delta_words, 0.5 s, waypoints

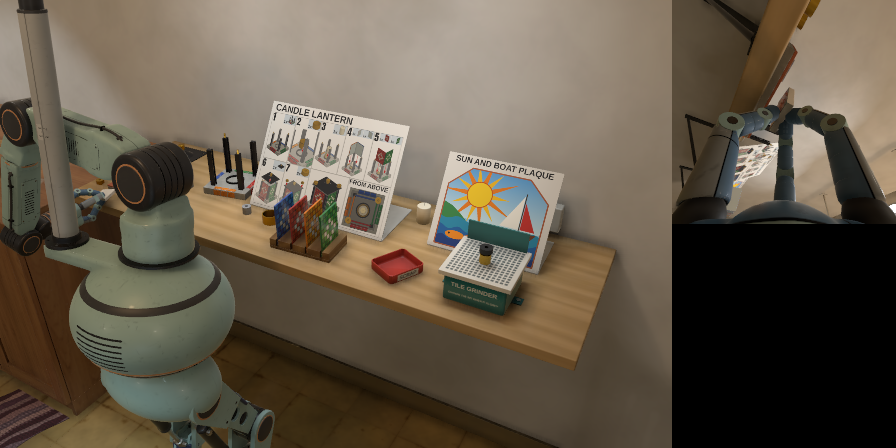R -687 814 1556, 51 0 86, 0 -100 -1, 5, tips 0 -14 147, 8 6 144, -5 6 145. Base. Camera 848, -1 51 86, 100 2 0

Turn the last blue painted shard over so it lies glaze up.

R right 48 up 23 tipnear 7 tipright 11 close 5t500515492i496492497m507486493
